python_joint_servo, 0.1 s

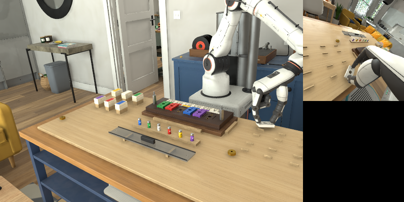R joints -64 18 103 -69 94 105, 419 375 895, 13 -1 -99, 62 -78 9, 19, tips 21 37 176, 22 93 178, 9 63 90, -14 60 80, -31 59 73. Torso joints 407. Base. Camera 1372 619 1358, -71 -60 -37, -62 78 -7
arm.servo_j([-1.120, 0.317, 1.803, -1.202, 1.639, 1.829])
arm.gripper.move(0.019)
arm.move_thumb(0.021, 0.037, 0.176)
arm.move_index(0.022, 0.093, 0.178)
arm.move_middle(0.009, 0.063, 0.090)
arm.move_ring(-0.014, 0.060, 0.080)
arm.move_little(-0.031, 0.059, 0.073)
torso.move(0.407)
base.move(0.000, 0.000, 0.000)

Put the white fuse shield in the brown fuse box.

arm.servo_j([-1.108, 0.253, 1.823, -1.218, 1.641, 1.761])
arm.gripper.move(0.004)
arm.move_thumb(0.022, 0.050, 0.173)
arm.move_index(0.023, 0.081, 0.175)
arm.move_ring(-0.014, 0.061, 0.079)
